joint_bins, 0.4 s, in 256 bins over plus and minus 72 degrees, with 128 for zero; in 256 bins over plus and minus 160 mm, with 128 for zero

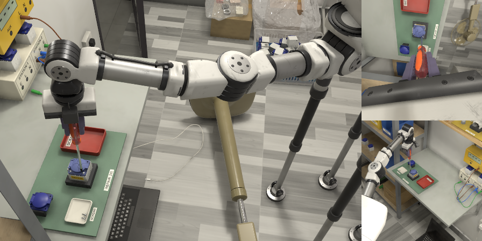R joints -17 101 77 31 -84 -101 -97, 952 19 262, 9 -2 -100, -99 12 -10, 22. Torso joints 680. Base. Camera 883 662 1066, -18 -59 -79, -96 29 0

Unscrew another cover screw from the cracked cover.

129 128 127 126 130 127 212 0 127 128 128 128
